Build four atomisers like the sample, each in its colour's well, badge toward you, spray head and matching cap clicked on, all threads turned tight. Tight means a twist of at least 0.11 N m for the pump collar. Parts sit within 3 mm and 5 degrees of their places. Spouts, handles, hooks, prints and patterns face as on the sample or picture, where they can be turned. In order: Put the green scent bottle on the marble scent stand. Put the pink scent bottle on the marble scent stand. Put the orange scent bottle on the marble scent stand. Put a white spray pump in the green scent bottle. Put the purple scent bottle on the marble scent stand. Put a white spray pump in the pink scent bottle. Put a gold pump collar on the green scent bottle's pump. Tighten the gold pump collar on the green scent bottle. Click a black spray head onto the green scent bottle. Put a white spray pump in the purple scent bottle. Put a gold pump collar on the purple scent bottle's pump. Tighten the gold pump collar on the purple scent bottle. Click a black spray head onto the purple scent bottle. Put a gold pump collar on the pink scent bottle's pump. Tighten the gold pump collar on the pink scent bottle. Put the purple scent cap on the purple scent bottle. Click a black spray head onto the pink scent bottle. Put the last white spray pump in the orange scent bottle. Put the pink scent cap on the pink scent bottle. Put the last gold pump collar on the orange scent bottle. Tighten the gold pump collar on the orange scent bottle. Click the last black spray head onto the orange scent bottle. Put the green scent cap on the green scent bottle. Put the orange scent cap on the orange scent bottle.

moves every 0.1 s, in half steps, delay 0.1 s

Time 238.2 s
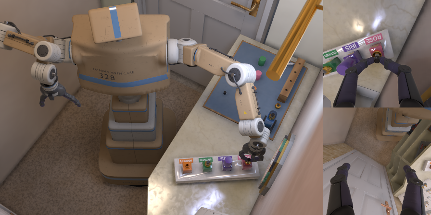C562 R391842435500600500600500498126t500426646i500574647e350779472 L587905398500600499597500477008t500512645i500488646e568815449

L498510504t500482491i500527486
L498512504t500478488i500532481
L498514504t500477488i500533481
L498516504
L498514502
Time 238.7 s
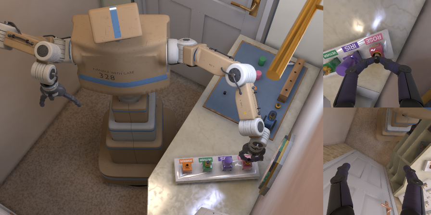C562 R391842435500600500600500498126t500426646i500574647e350779472 L587906398500600499597500477007t500512645i500488645e569815449

L498510502
L498506502
L498500502
L498500502
L498500502
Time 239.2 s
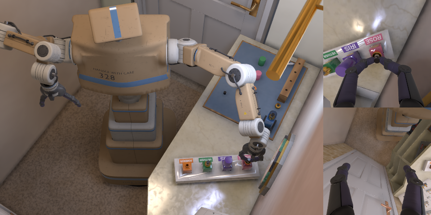C562 R391842435500600500600500498126t500426646i500574647e350779472 L587906398500600499597500477007t500512645i500488645e569815449

hold
hold
L498498502t500488495i500518492
L498492502t500501500i500501500
L498476504t500502500i500498500
L501458510t500504500i500496500
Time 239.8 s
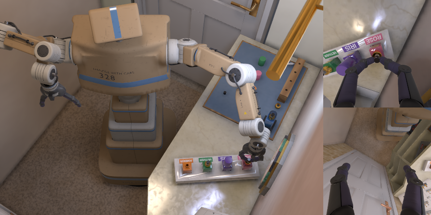C562 R391842435500600500600500498126t500426646i500574647e350779472 L587905398500600499597500477010t500514645i500487646e568815449

L510450529504506498500t500509500i500490500
L522452553508514497500
L536468584514524495500t500507500e513472535
L546486607518532493500t500503500
L551496619521538490500
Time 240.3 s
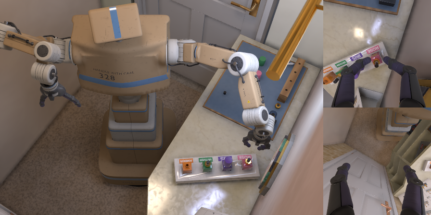C562 R391842435500600500600500498126t500426646i500574647e350779472 L593894411503600505593499464030t500523645i500477647e570807456

L551500621523542488500t500501501
L551502621523544486500
L551502621523546482500
L549502621523548480500
L549502623520548476500
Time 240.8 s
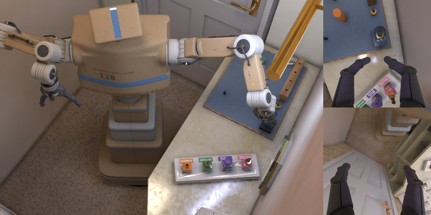C562 R391842435500600500600500498126t500426646i500574647e350779472 L607894443520596520572499431032t500525646i500476647e576801472

L551502625518550475500
L551502623516550475500
L551504623514548473500
L549508621512546473500e486478585
L549518619508544475500e486490589
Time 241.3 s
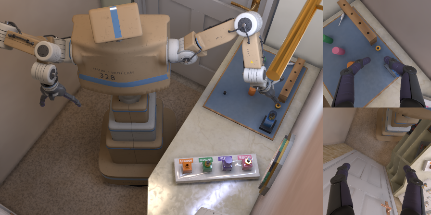C562 R391842435500600500600500498126t500426646i500574647e350779472 L622894475549585517534499406032t500525646i500476647e577796495

L547532617504542476500
L542556609502538478500
L537574596501532480500
L527576568501524484500
L515572541501516488500
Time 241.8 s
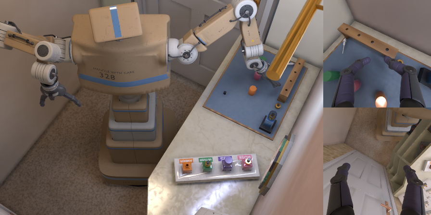C562 R391842435500600500600500498126t500426646i500574647e350779471 L634908502568574500501500400032t500525646i500476647e576801521

L505564518
L503556508
L500532504500502498500
L498512502
hold
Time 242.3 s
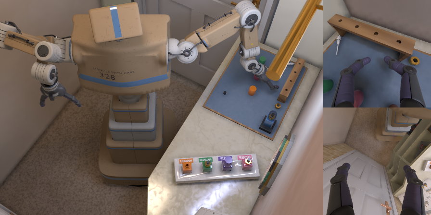C562 R391842435500600500600500498126t500426646i500574647e350779471 L635920506571570497495500400032t500525646i500476647e582815524

hold
hold
B494503500
B484509500
B474516500
B465522501
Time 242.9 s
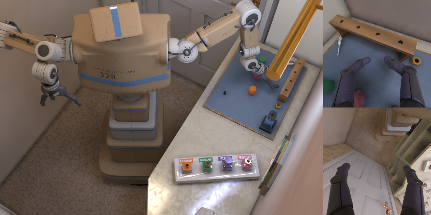C562 R392843437500600500600500498126t500426646i500574647e352779474 L636920508571570497495500400032t500525646i500476647e584815527

B458525501
B456526501
B457526500
B460524500
B468519501
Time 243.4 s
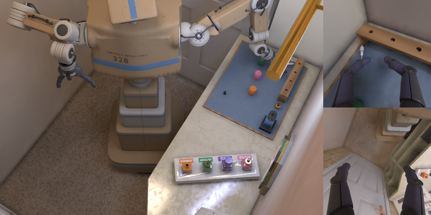C562 R407842459500600500600500498126t500426646i500574647e366779495 L650920530571570497495500400032t500525646i500476647e597815548

B478513501
B488507500
hold
hold
hold
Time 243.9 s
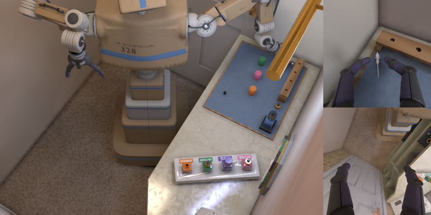C562 R413842469500600500600500498126t500426646i500574647e371779505 L657920541571570497495500400032t500525646i500476647e603815558

hold
hold
hold
L498500502
hold
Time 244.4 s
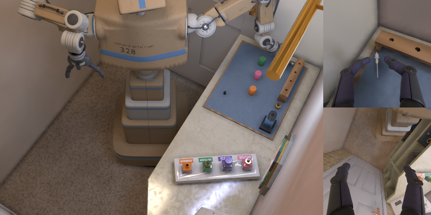C562 R413842469500600500600500498126t500426646i500574647e372779505 L657921540571570497495500400032t500525646i500476647e603815558

hold
L500516502t500497500i500502500
L504530502500498500500t500494500i500505500
L518536501
L526534502t500494500i500505500
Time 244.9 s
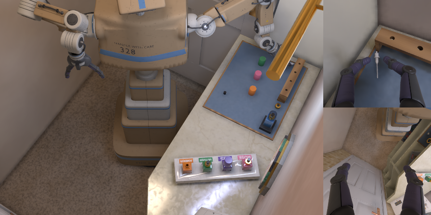C562 R413842469500600500600500498126t500426646i500574647e372779505 L657923540571570497496500400028t500522646i500478647e605818557

L524528500t500494500i500505500
L514518501t500494500i500505500
L504508502t500494500i500505500
Lt500494500i500505500
Lt500494500i500505500
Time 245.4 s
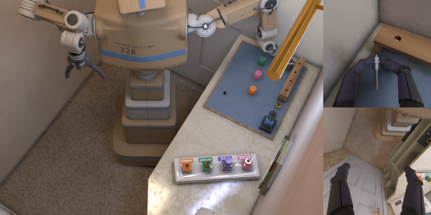C562 R413842469500600500600500498126t500426646i500574647e372779505 L662929540571570497496500400012t500514647i500485647e608823553

L498502504t500498499i500502499
L488490505t500495497i500507497
L478478506t500492496i500512495
L470470504t500493497i500510496
L468468500t500496499i500506498e480466524
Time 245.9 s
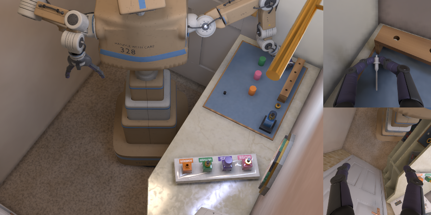C562 R413842469500600500600500498126t500426646i500574647e372779505 L660927540571571497496500400008t500511646i500487647e607821555

L467468490500494500500e483468515
L466470478500486500500
L460482469500476502500t500496498e508488467
L453496463500470502500t500495497i500508497e525512434
L451504461500468500500t500494497i500509496e536538413
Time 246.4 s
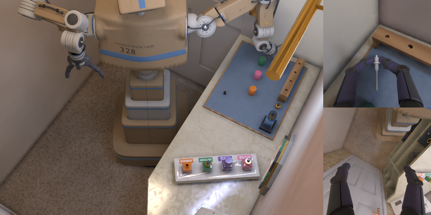C562 R413842469500600500600500498126t500426646i500574647e372779505 L651919536570571504506500400008t500511646i500487647e604814555

L457504465500470498500t500493497i500511496e534552413
L472504478502478496500t500492497i500512495e524546438
L481508485502484498500e515540453
L483510489500486500500i500512495e509536463
L483510489500488500500t500493498i500511496e508532467
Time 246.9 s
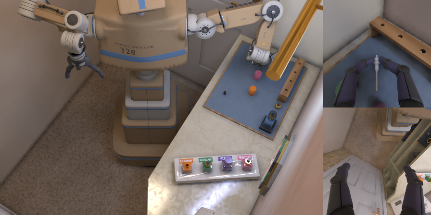C562 R413842469500600500600500498126t500426646i500574647e372779505 L642920528568571519527500404007t500511646i500487646e611825537

L485508487502488498500t500496498i500507497e505528460
L483510487502488498500t500497499i500505498e503520454
L483508489500488498500e501508456
L483508489500488500500e496502450
L483516489500490500500e494506446
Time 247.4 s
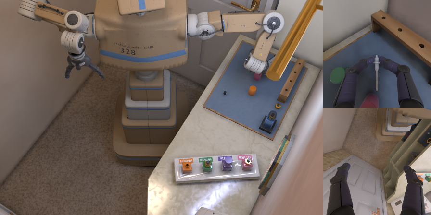C562 R413842468500600500600500498126t500426646i500574647e372779505 L638922525566570527538500407008t500511646i500487646e612831526

L481532487500492500500e497520456
L485534489498494500500e498526468
L490528497e499520482
L494518500e499510490
L498512500500500500500e499504490
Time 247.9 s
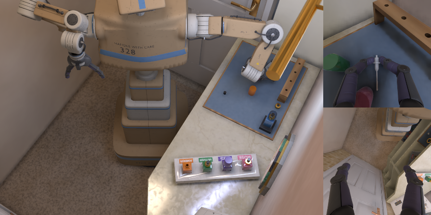C562 R413842469500600500600500498126t500426646i500574647e372778505 L634928522564570531544500410008t500512646i500487646e612836517

L498508500e497498490
hold
hold
Lt500495498i500507497
Lt500496499i500506498
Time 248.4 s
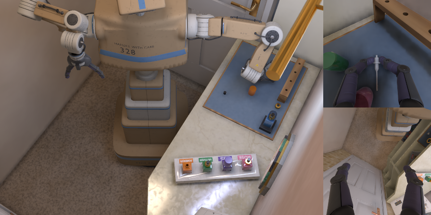C562 R413842469500600500600500498126t500426646i500574647e372779505 L634929522564570531544500410008t500511646i500487646e612837516

Lt500498499i500503499
L498500500t500499500i500501500e497488490
L498490500t500502500i500498500e492472478
L498474500t500504500i500496500e488452471
L498468500498500506500t500511500i500491500e484426479
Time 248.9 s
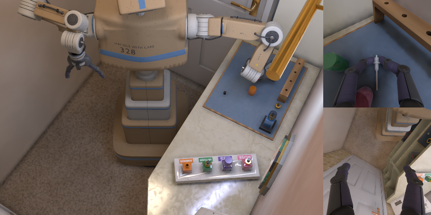C562 R413843469500600500600500498126t500426646i500574647e372778505 L634928522564570531544500410011t500513646i500485647e611834514

L498472502491500519500t500512500i500490500e478398500
L500480506486500527500i500493500e473388520
L503484508483498539500t500504500e469386548
L505486508476498552500
L506486506468500562500
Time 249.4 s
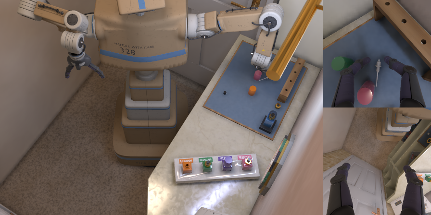C562 R413842469500600500600500498126t500426646i500574647e372778505 L634922522545586523545501411032t500525646i500476647e605811516

L508486505465502571500
L510492505463502573500
L511504507463502573500
L509512507467502569500
L505518508474502556500
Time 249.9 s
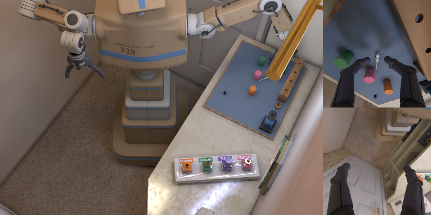C562 R413842469500600500600500498126t500426646i500574647e372779505 L636921523485599492543500410032t500525646i500476647e605806534

L500518506483502539500
L496512502491500519500
L496504502
hold
L498500502500500500500
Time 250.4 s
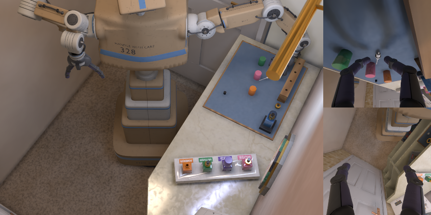C562 R413842469500600500600500498126t500426646i500574647e372779505 L635923523462591482543500410032t500525646i500476647e610822539

hold
hold
L494502494500514500500
L489500487500526500500
L491500491502520500500
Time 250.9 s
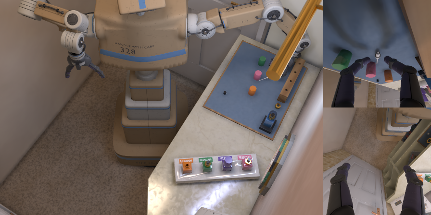C562 R413842469500600500600500498126t500426646i500574647e372779505 L635923522461591485536500407032t500525646i500476647e611822537

hold
hold
hold
L498502502
Lt500494500i500505500
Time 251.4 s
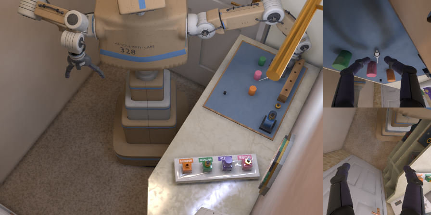C562 R413842469500600500600500498126t500426646i500574647e372779505 L634923521460591488531501405032t500525646i500476647e611822534

L498506502
L498512502498500500500t500494500i500505500
L498520502t500494500i500505500
L498526500t500494500i500505500
L498522502t500494500i500505500
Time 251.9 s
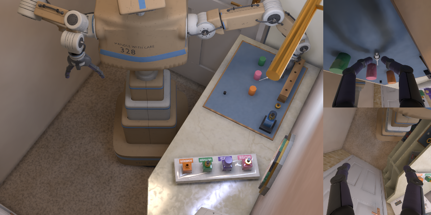C562 R413842469500600500600500498126t500426646i500574647e372779505 L634926521460591487531500405018t500517647i500482647e611824535

L498518502t500494500i500505500
Lt500494500i500505500
L498504502t500498500i500501500
Lt500496498i500506498
L498502502t500493496i500511495
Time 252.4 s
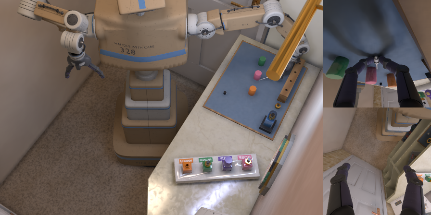C562 R413842469500600500600500498126t500426646i500574647e372779505 L634929521460591487531500405010t500511647i500485647e612826534

L500492502t500491495i500514494
L502478500t500493496i500511495
L508468495500496498500t500496498i500507497
L509466489502492498500t500497499i500505498
L497462480504478494500
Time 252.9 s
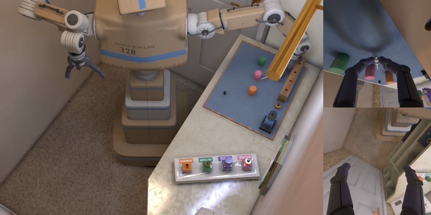C562 R413842469500600500600500498126t500426646i500574647e372779505 L636924520461591486532500405008t500511646i500487646e611823534

L476460468505462486500
L456464451511444479500
L445468436518430477500
L443472432522422478500t500495498i500507497
L443474432527418480500t500494498i500508497
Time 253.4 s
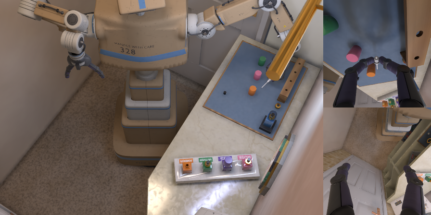C562 R413842469500600500600500498126t500426646i500574647e372779505 L627914507484597484572500431008t500511646i500487646e604805538

L449478438527420486500i500509497
L453480439529420490500t500493497i500510496
L456482441532420494500t500492497i500512496
L456482441534420498500i500513495
L458482441532418504500
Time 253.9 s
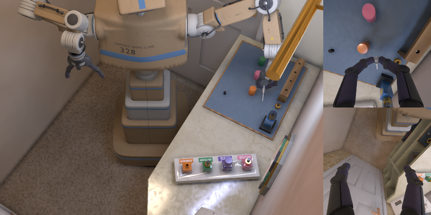C562 R413842469500600500600500498126t500426646i500574647e372778505 L616909491500600507600500498007t500510646i500487646e601800527

L458482441531416508500e489522401
L460482443529418514500
L460482443527418518500
L460484445526418522500
L462484447522420524500
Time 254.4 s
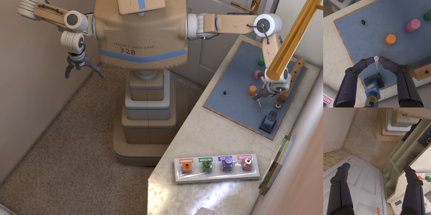C562 R413842468500600500600500498126t500426646i500574647e372778505 L605903476475593527574500568007t500511646i500487646e599807503

L462484447516420527500
L460484449512420531500
L458482449508418533500
L456482447502418534500
L454482445498418534500
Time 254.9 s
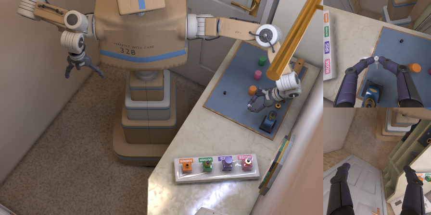C562 R413842468500600500600500498126t500426646i500574647e371778506 L593898460438578505508500600007t500511646i500487646e602818499

L452480443494420532500
L445478440488424531500
L443478436484428527500
L452480443485444519500
L465484458489462511500
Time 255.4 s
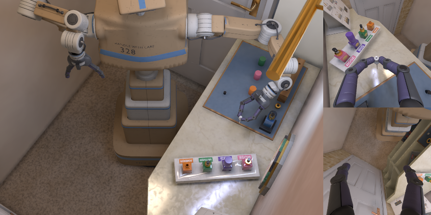C562 R413842469500600500600500498126t500426646i500574647e372778505 L581893443433558454443499582007t500511646i500487646e613848527

L478490478492480507500
Lt500493497i500510496
L496500500t500496498i500507497
L498500502498500498500i500505498
hold
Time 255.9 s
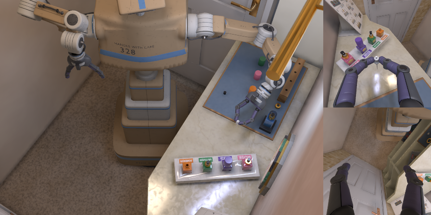C562 R413842469500600500600500498126t500426646i500574647e372778505 L578891438437553444433499574008t500511646i500487646e611859531

Lt500496499
Li500506498 B501499499
B506493490
B516483474
B525472457
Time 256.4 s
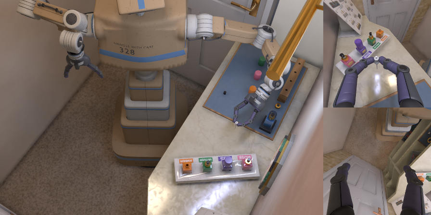C562 R410842469499600500600501496126t500426646i500574647e370778505 L574891435436553444434500576008t500511646i500486646e609860529

B533463445
B536459440
B534460442
B528468453
B520478467
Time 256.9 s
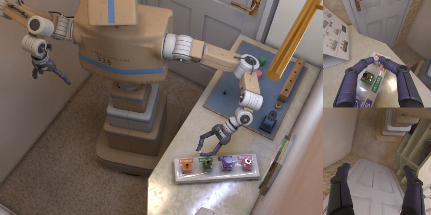C562 R376843465500600500597500477126t500426646i500574647e346779510 L530891400427554459451500587008t500511646i500486646e586859488

B509490484
hold
hold
hold
hold
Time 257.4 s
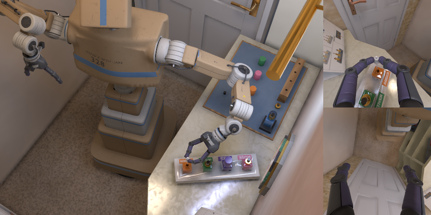C562 R370842467500600500596500473126t500426646i500574647e339778513 L521890395425553461455500589008t500511646i500486646e577860476

hold
hold
hold
L500510506500502502500
L503522508500504504500
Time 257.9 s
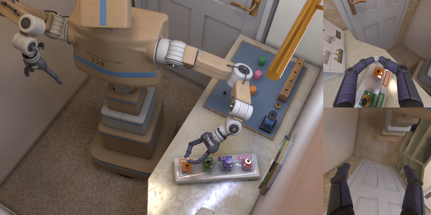C562 R369842467500600500596500473126t500426646i500574647e339778513 L521891395425553462455500589008t500511646i500486646e577860476

L503526508
L500526506
L498534504
L498540504
L500540502
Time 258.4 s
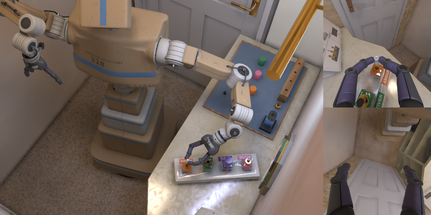C562 R369842466500600500596500473126t500426646i500574647e339778513 L521899396423552463456499590008t500511646i500486646e576862477

L500540502500500500500
L498536502
L498530502
L498524502
L500518504
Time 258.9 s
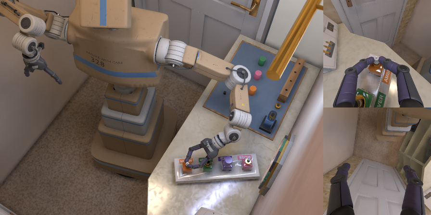C562 R369842466500600500596500473126t500426646i500574647e339778513 L521908396423552463456499590008t500511646i500486646e575864477

L500514504
L498510502
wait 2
Lt500495498i500507498
Li500509497
Li500507498
L500500504t500499499i500502499
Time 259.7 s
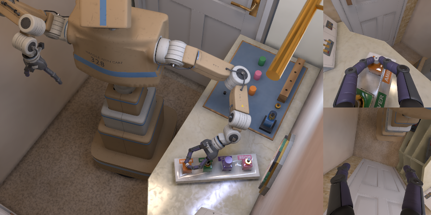C562 R369842466500600500596500473126t500426646i500574647e339778513 L521910395423552463456499590008t500511646i500487646e575865477

L500496504t500501500i500499500
L498484502t500504500i500496500
L498472502t500505500i500495500
L498470502t500508500i500493500
L498472502t500506500i500497500
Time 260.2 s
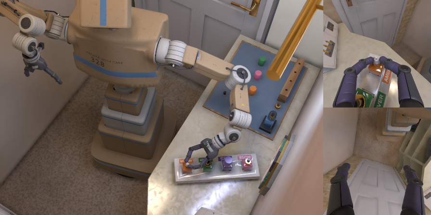C562 R369842466500600500596500473126t500426646i500574647e339778513 L521907396423552463456499590014t500514646i500484647e575864477

L498482502t500503500
Li500501500
hold
hold
L501492508507500487500
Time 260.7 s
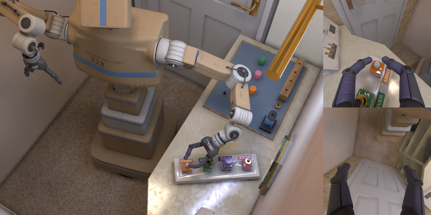C562 R369842466500600500596500473126t500426646i500574647e339778513 L521903396423552463456499590022t500520646i500481647e576863477

L503484512514500471500
L503478516523500452500
L505476518530500440500
L505474518533500431500e478310421
L505476516531498432500e440304414
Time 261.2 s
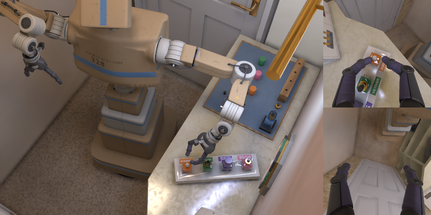C562 R369842466500600500596500473126t500426646i500574647e339778513 L523899399449582476455499589022t500520646i500481647e577846469

L503478518531500434500e407332411
L505480518528500440500e396382417
L503488516521500456500e421442438
L503498514512500473500e459490461
L505502510e482504479
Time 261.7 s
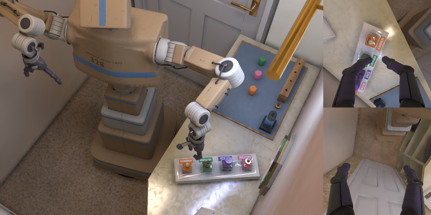C562 R369843466500600500596500473126t500426646i500574647e339778513 L526895403497600498454500589022t500520646i500481647e558810449

Le493502492
L500500504500500500500
hold
L502498504t500506500i500494500
L517488509500502500500t500516500i500484500
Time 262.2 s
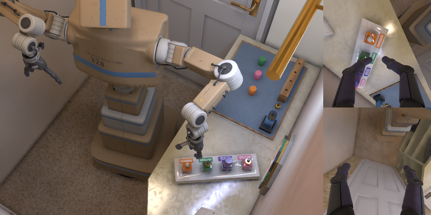C562 R369842467500600500596500473126t500426646i500574647e339778513 L526895404500600500455500589022t500520646i500481647e556811446

L537478517i500484500e514482527
L572480531500502500500e530476550
L603490543500504500500e541480567
L618498550500504500500e540484575
L620502551500504498500t500501500e527478572
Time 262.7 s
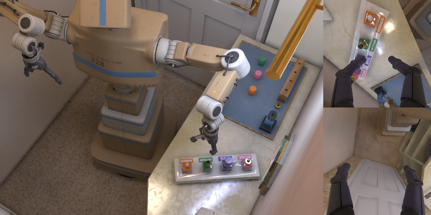C562 R369842467500600500596500473126t500426646i500574647e339778513 L544891411499600500457500590054t500535646i500465647e564808457

L620502551500506498500e515470565
L622500553500506498500e512478559
L620498555500506496500
L621498559502506496500
L619500567502506496500
